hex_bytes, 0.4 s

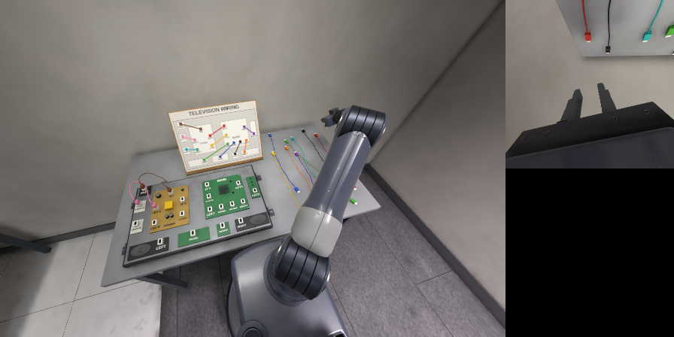R 403 544 792, -5 60 80, -91 30 -28, 32. Base. Head -15 51. Camera 723, 0 78 63, 100 0 0

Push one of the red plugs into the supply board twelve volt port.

B18827B0886B872CA8B63800800800800800
